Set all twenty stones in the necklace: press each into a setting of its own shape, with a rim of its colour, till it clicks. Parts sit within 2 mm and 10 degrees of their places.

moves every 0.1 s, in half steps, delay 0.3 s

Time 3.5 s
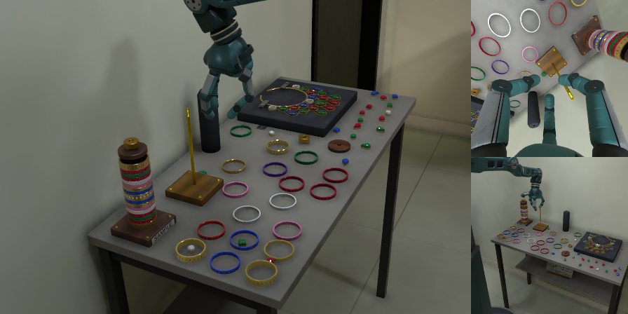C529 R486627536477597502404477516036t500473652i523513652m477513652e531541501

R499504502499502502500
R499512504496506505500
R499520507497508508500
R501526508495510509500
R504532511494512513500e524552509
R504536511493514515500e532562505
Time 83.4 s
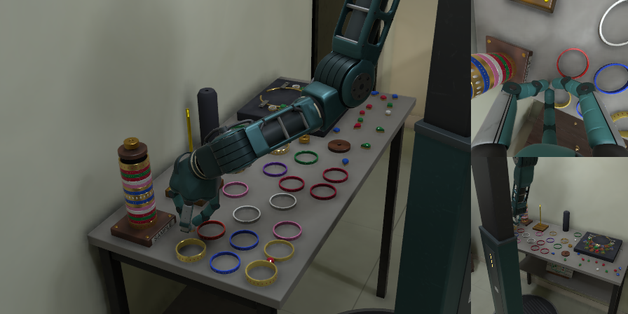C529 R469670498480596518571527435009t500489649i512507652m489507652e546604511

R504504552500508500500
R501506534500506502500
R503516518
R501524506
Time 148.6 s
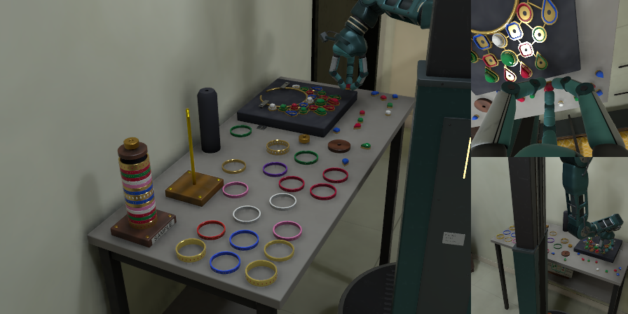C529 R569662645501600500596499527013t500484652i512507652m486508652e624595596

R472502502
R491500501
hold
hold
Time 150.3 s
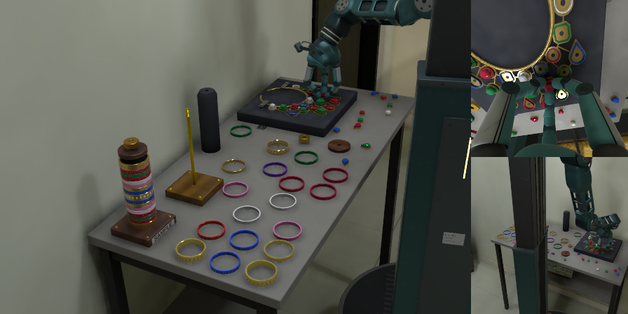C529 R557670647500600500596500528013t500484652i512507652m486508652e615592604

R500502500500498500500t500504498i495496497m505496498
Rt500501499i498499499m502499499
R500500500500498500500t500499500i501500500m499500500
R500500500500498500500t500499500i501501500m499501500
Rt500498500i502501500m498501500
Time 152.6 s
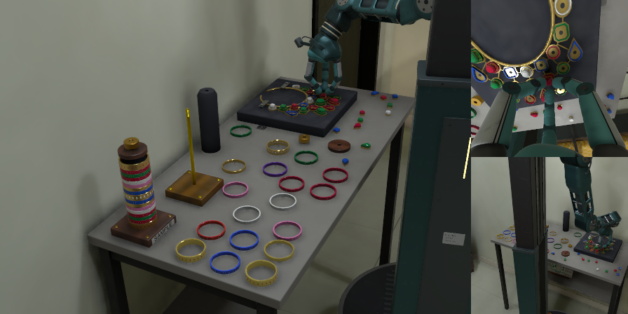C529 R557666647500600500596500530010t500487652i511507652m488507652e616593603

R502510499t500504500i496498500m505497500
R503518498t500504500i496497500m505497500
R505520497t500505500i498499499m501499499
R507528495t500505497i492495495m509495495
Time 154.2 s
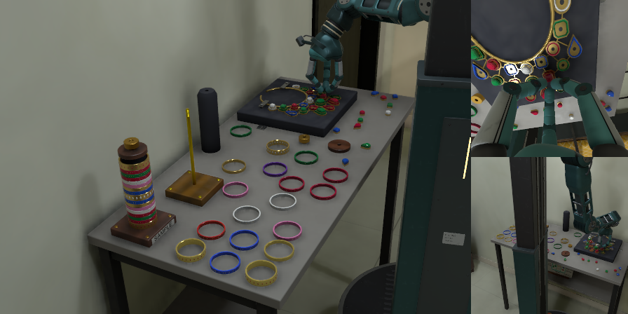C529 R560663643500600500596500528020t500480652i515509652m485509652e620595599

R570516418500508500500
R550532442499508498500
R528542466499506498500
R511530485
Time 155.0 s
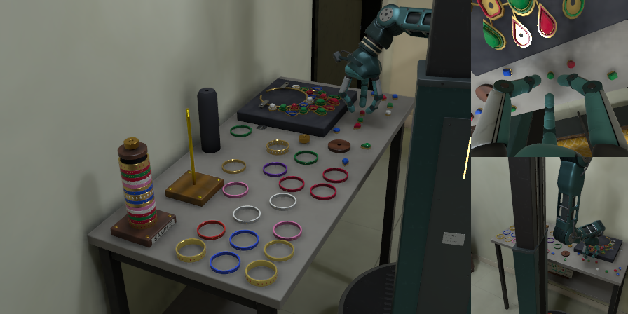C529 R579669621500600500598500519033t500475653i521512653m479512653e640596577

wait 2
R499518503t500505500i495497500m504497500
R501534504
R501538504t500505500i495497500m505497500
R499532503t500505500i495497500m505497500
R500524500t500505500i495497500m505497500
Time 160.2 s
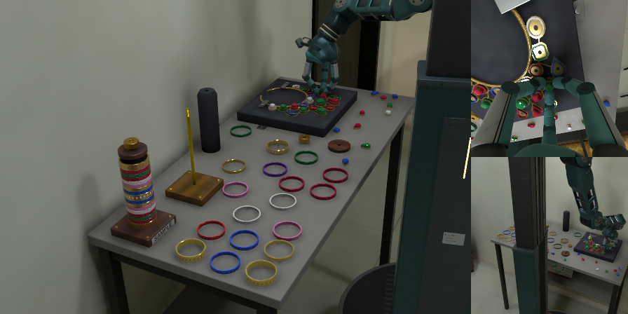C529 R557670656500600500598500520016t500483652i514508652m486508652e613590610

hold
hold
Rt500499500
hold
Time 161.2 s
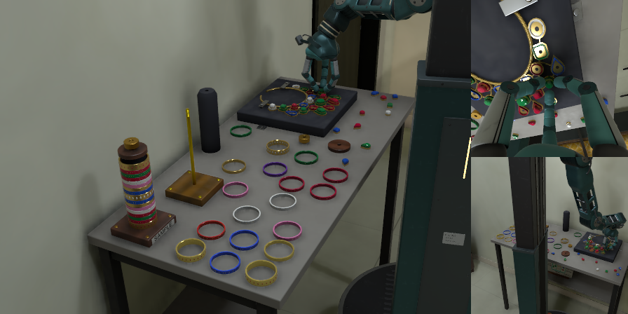C529 R557666656500600500598500520014t500485652i513508653m487508652e613591609

R499504503t500505500i495497500m504498500
R500512500t500505500i495497500m504497500
R503518498t500505500i496497500m504497500
R504522495t500501499i498499498m501499499
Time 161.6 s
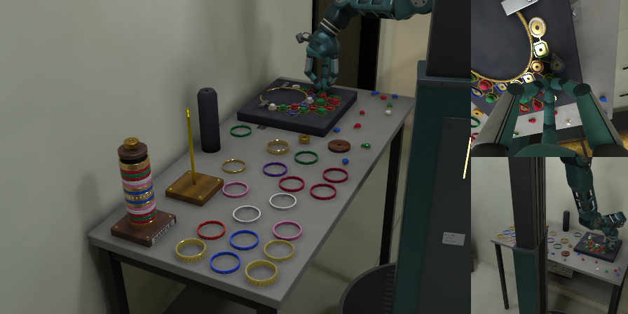C529 R557666656500600500598500520002t500491652i508505653m491505652e614591609

R508528494t500505497i491495495m508495495
R508532494
R508534494i491495495
hold
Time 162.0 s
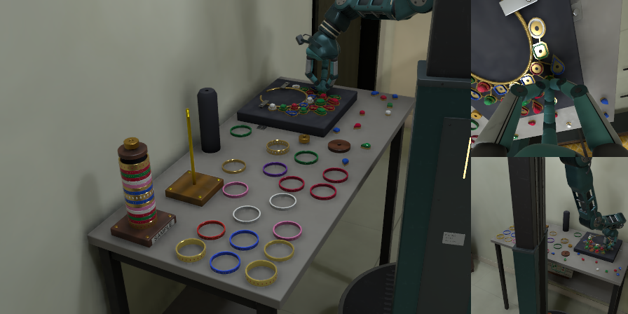C529 R557668656499600501598501520001t500493652i507504653m491505653e613590610

R507534493
hold
hold
R505506497t500503499i496497498m504498498
R504480499t500500501i499500500m501500500
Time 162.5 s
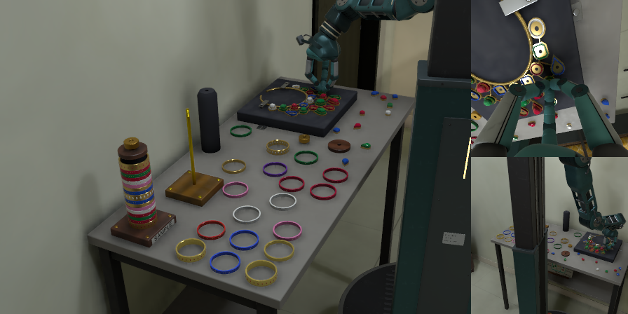C529 R557668656499600501598501520001t500493652i507504653m491505653e613590610

R516470501499498498500t500499500i501500500m498501500
R536470502500496500500t500496500i504502500m496502501
R568482499500494500500t500491499i508505499m492505500
R586492501500494500500t500486500i512507500m488507500
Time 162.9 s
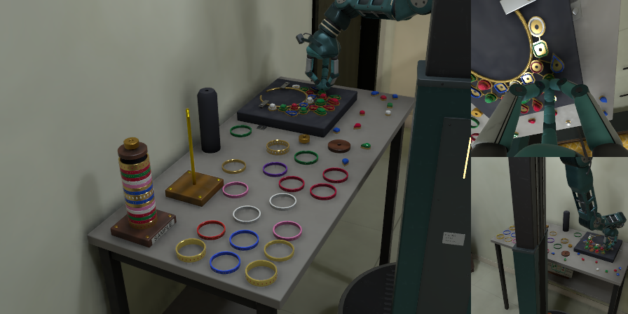C529 R558665656500600500598500521002t500492653i508505653m491505653e615592608

R594500503t500486500i512507500m489506500
R594502506499496498500
R594502506
R593502504
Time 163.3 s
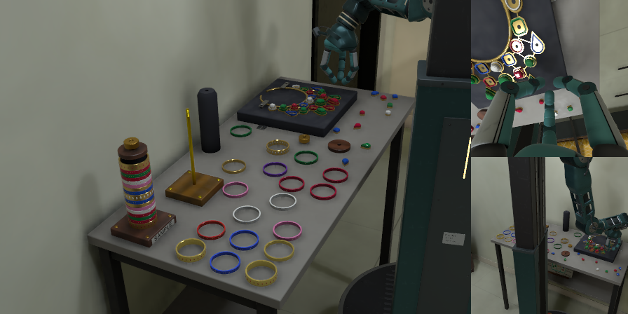C529 R572662656500600500597500524023t500480652i517510653m483510653e621593604

R592508502502502499500
R587518503
R561532504499500498500
R531538503499496498500
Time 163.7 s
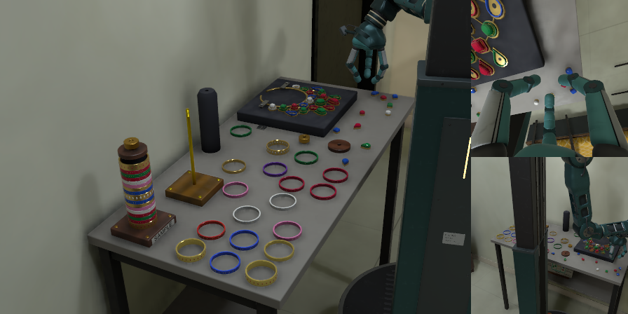C529 R592663657499600500597501525035t500474652i522513653m478513653e628595599

R511526502
hold
hold
R499500498
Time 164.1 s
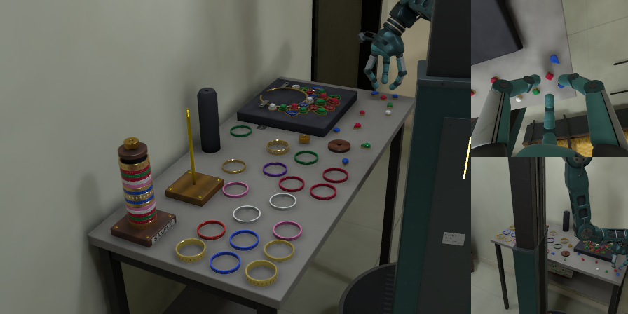C529 R604669658500600500596500526035t500474652i523513653m478513653e631595599

hold
hold
hold
hold
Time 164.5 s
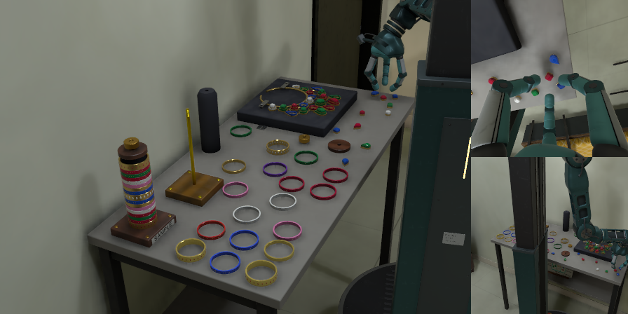C529 R604670657500600500597500526035t500474652i523513653m478513653e631595599

R500516500500504500500t500502500i497498500m503498500
R500532500500506500500t500505500i495497500m505497500
R500538500m505497500
R499532503500502500500t500505500i495497499m505497499
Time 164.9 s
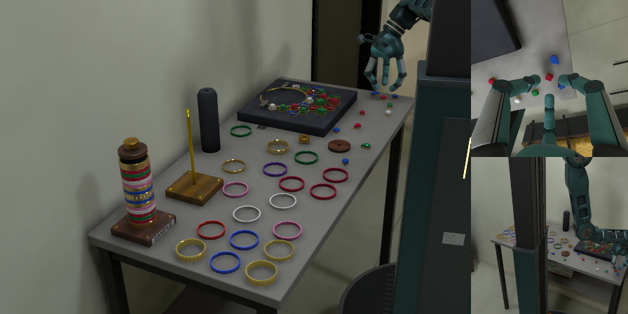C529 R603671658500600500597500525034t500474652i522513653m478513653e630595599

R498522501t500505500i495497499m505497499
R500514500t500505500i496497500m505497500
R500508500t500505500i496498500m504498500
Rt500505500i496498500m504498500
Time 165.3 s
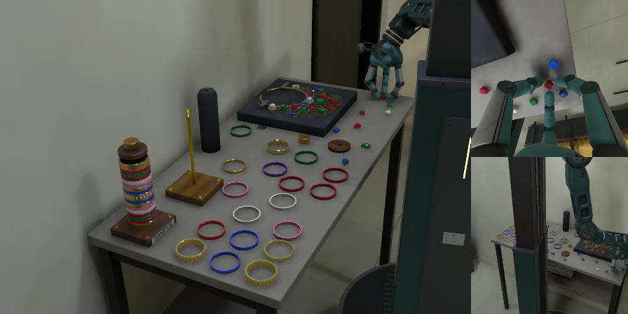C529 R603678658500600500597500523021t500481652i516509652m484509652e630595601

Rt500501499i498499499m503498499
Rt500504497i494496496m507496496
Rt500506497i492495495m509495495
Rt500506497m508496496
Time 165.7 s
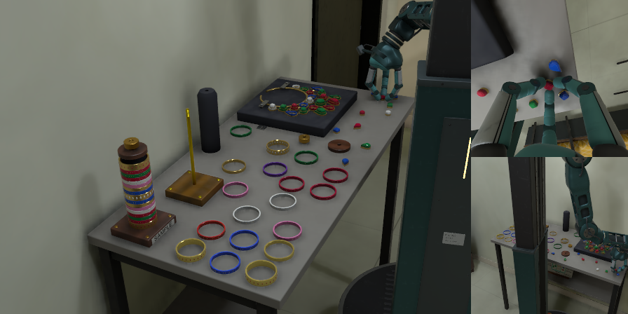C529 R603678658500600500597500523015t500484653i514508653m486508653e630595602

hold
hold
R499470498
R493438497500496500500
R471424486500486500500
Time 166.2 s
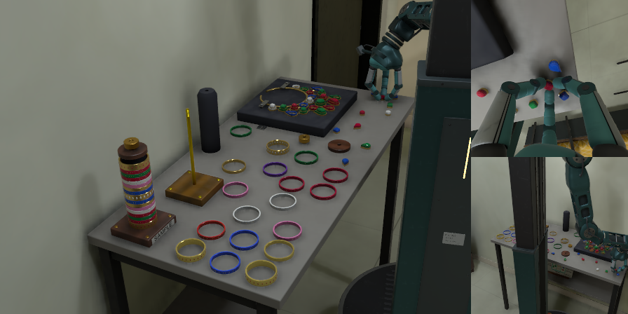C529 R603678658500600500597500523014t500484652i513508652m487507652e630595602

R444432471500476500500
R420456458500466500500
R407484453500460500500
R401498452498458501500
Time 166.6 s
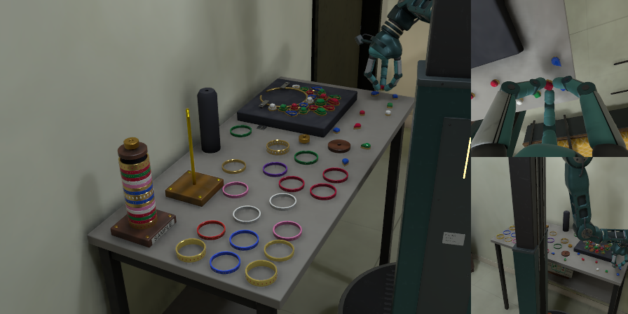C529 R599666656500600500596500529014t500484652i513508652m487507652e630596597

R399500453498460501500
R398500451498460501500
R400500450498462501500
R400500450498464501500
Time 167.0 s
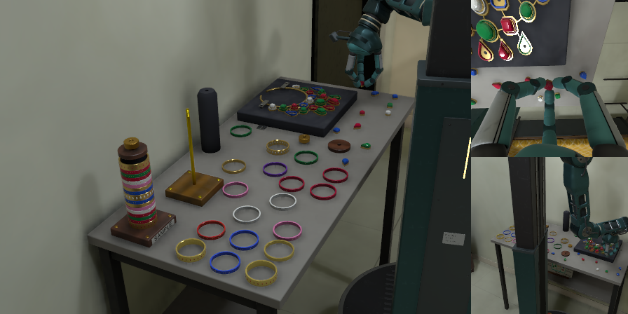C529 R582662647500600501585499552014t500484652i513508652m487507652e626595598

R402500453498466501500
R421502462499474503500
R442504472499482503500
R471502486
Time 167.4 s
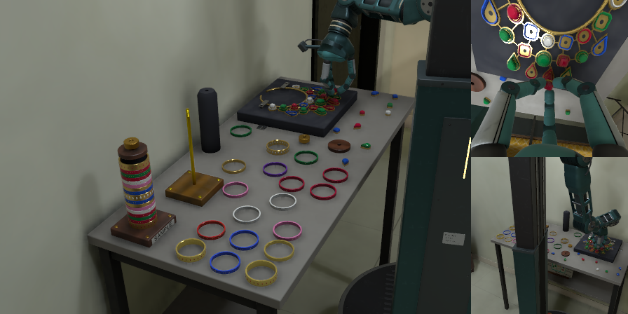C529 R561662637501600500567499574014t500484652i513508652m487507652e617593602

hold
R502500499500500500500
hold
R500500500
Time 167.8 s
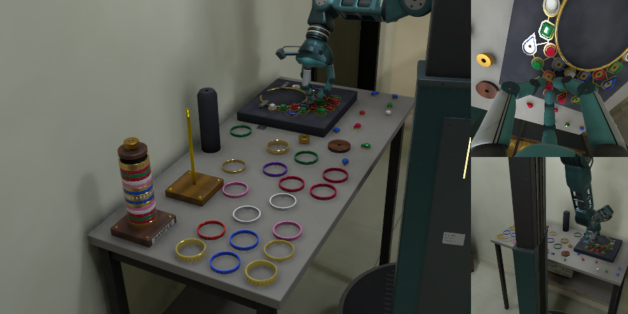C529 R548663630500600500556500583014t500484652i513508652m487507652e608590604

hold
hold
hold
R501514502
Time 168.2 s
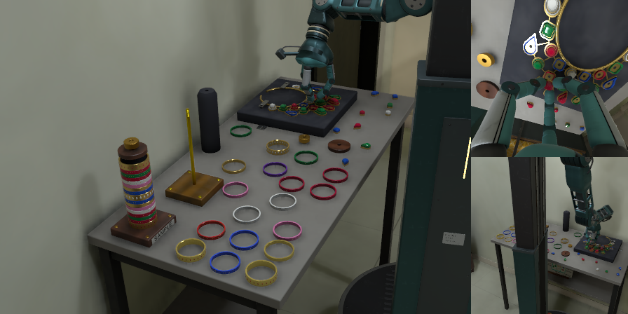C529 R548663630500600500556500583014t500484652i513508652m487507652e608590604

R501526502500498500500
R501528502
R500522500
R500516500
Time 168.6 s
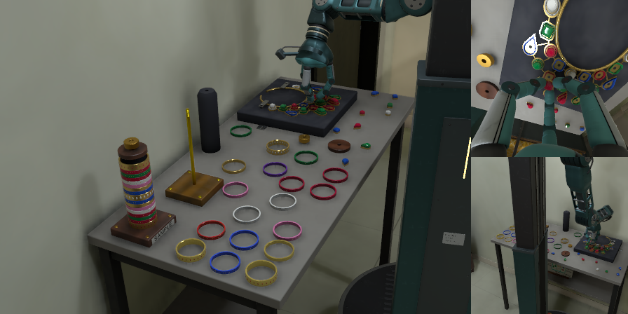C529 R548665630500600500556500583014t500484652i513508652m487507652e607590605

R500510500
R500504500
R500502500t500503499i496497498m505497498
Ri496497498
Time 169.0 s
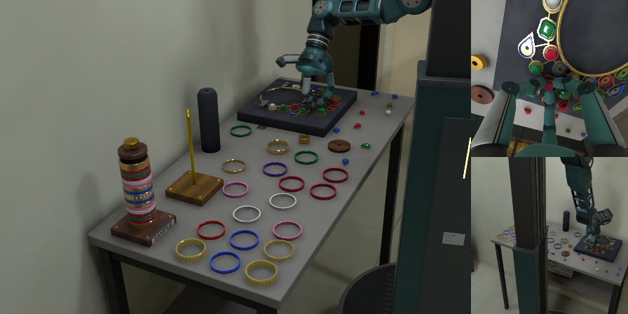C529 R548669631500600500555500583014t500484652i513508652m487507652e606589606

Ri496497498
Rt500503499i496497498m504498498
Rt500501499i499499499m501499499
R500502500500498500500t500499500i501500500m499500500
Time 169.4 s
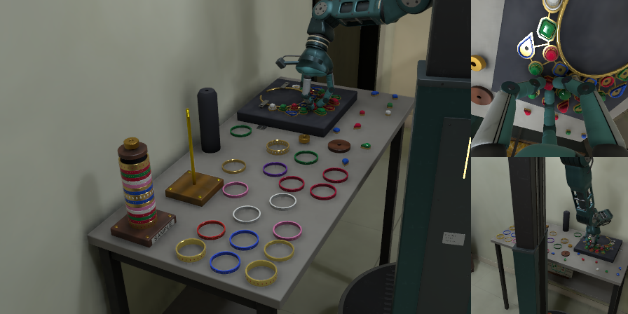C529 R548670630500600500555500583014t500484652i513508652m487507652e606589606

Rt500499500i501501500m499501500
Rt500498500i502501500m498501500
Rt500498500i502501500m498501500
R500498500t500498500
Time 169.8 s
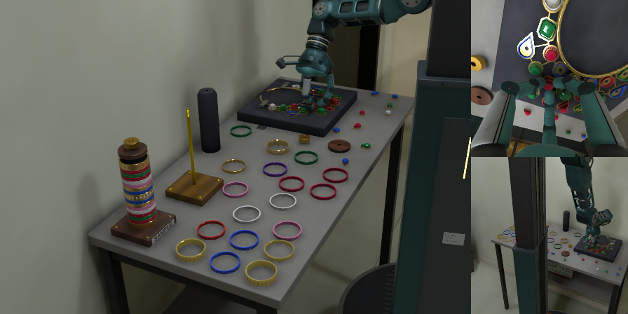C529 R548670630500600500555500584016t500483652i514508652m487508652e606589606

R500494500t500499500m498501500
R500490500
R500492500i501501500
Rm499501500
Rt500499500
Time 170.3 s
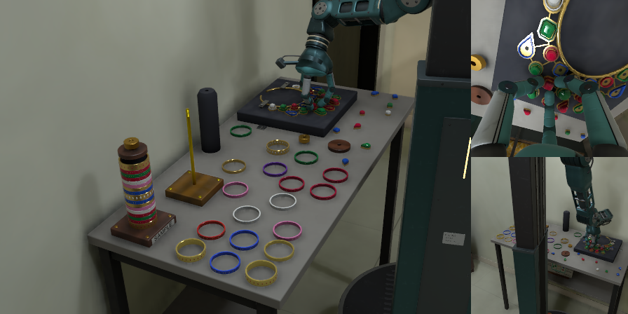C529 R548669631500600500555500584021t500480652i516509652m484509652e606589606

hold
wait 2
R500490500t500504500i496498500m504498500
R500480500
Rt500504500
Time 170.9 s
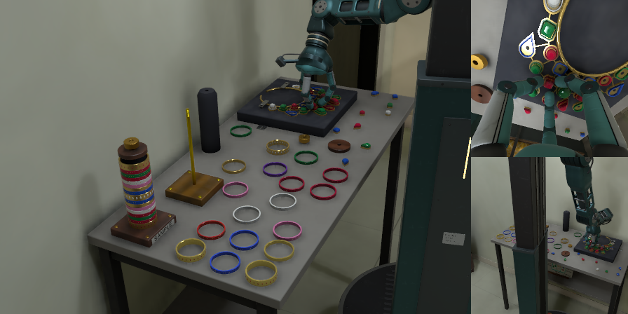C529 R548668630500600500555500584024t500480652i517510652m483510652e606589606

Rt500504500i496498500m504498500
Rt500504500i496498500m504498500
Rt500504500i496498500m504498500
Rt500504500i496498500m504498500
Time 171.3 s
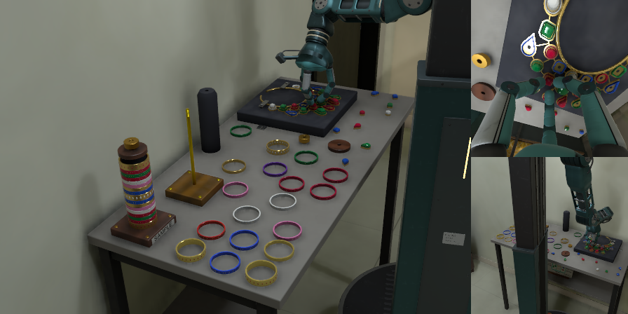C529 R548666630500600500555500584015t500484652i514508652m486508652e607590605

R500504500t500504500i496498500m504498500
R502512499t500504500i496498500m504498500
R504518499t500504500i496498500m504497500
R504518499t500505500i499500500m504498500
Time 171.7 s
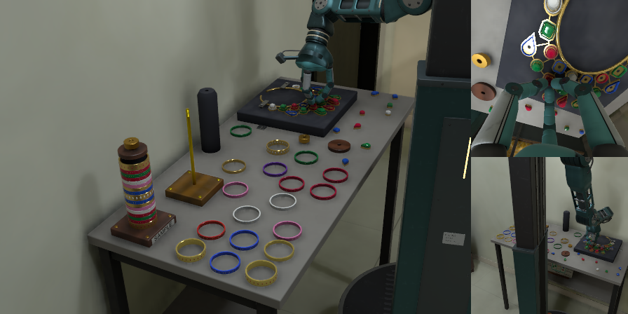C529 R548666631500600500555500584005t500489652i509505652m491505652e607590605

R508524497t500505497i492495495m508495495
R508530497
R509532496
R509532496
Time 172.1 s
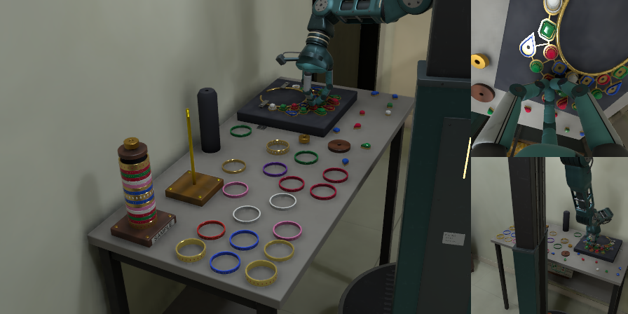C529 R548667631500600500555500584002t500492653i508505653m492505654e606590606

hold
hold
R503504498
R501482497498498497500t500500499i497498498m503498497
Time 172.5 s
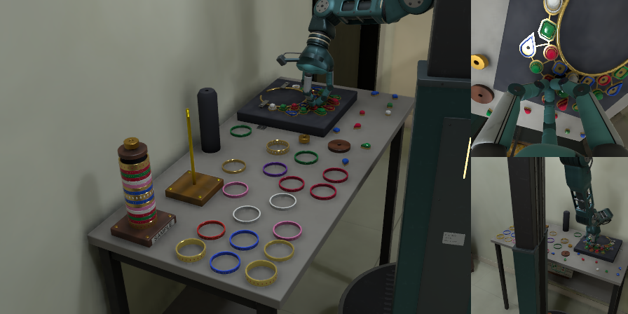C529 R548668630498600501555500584003t500491652i509505652m491505653e607590606

R502470482498488497500t500489501i507504500m493504499
R507468457500474500500t500483501i515508500m485509500
R517482423501458502500t500485501i514508501m486508501
R521492400501448502500
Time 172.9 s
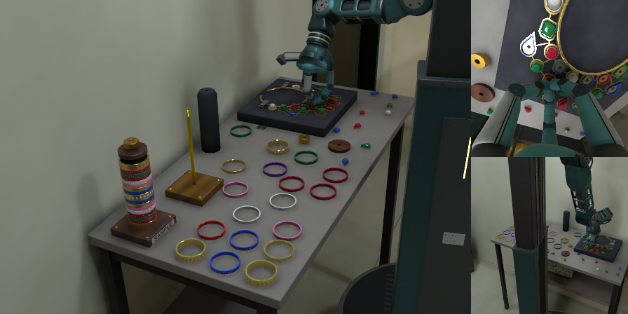C529 R548666630500600500553500585001t500491651i508504652m493504652e608591604

R521500393500438500500
R517502394500432500500
R517502394500430500500
R519500394499428503500
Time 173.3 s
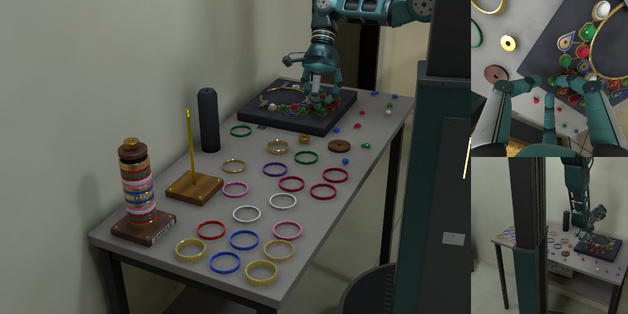C529 R551662613499600501524499597033t500475652i522512652m479512652e612593596

R521498393499426503500
R521500393499424503500
R519506394499426506500
R518514400499432506500
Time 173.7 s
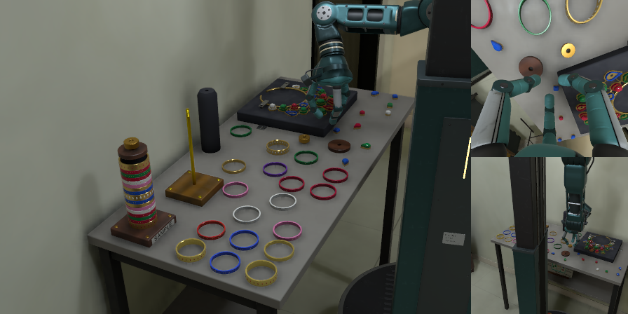C529 R555662590497600501471498596035t500474652i522513652m478513652e615595588

R512530429499450496500
R504542461501468487500
R500530486502484489500
hold
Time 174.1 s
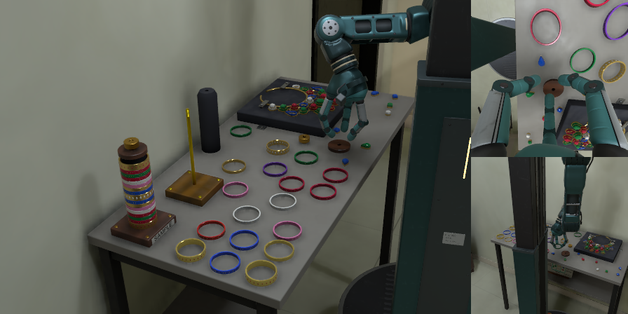C529 R559664568494600499427496569035t500474652i522513652m478513652e614594583

hold
R503500501
hold
hold
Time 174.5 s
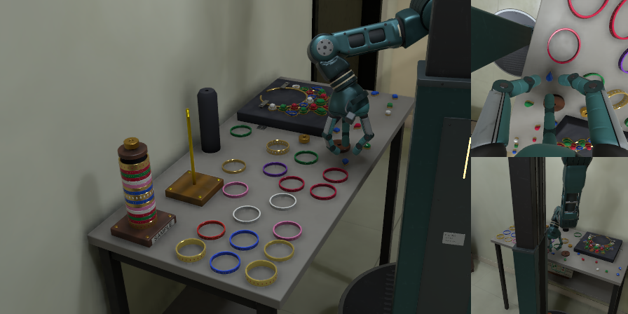C529 R560669565500600500420500560035t500474652i522513652m478513652e609593582

hold
hold
hold
R499516503500504500500t500505500i496498500m504498500
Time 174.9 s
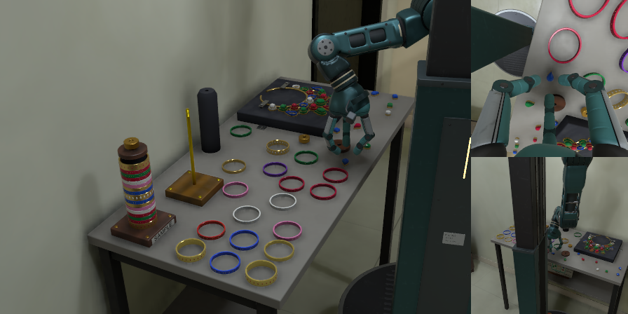C529 R560669565500600500420500561035t500474652i522513652m478513652e609593582

R499534506500508500500
R498538504t500505500i496497500m504498500
R498532501t500505500i496497500m504498500
R498522501t500505500i496497500m504498500
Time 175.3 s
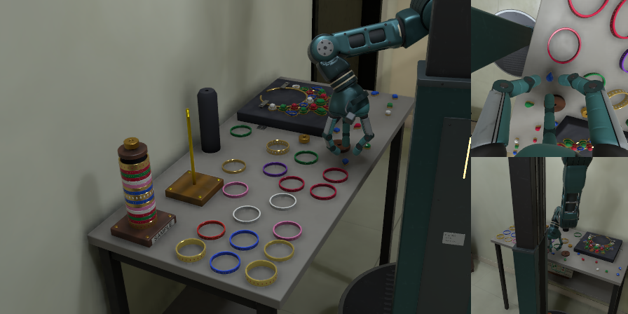C529 R560672566501600500422500562031t500477652i521512653m479512652e608593582

R500514500t500505500i495497500m504498500
R500508500t500505500i495497500m504498500
Rt500505500i496497500m504498500
R503502501500502500500t500501500i499499500m501499500
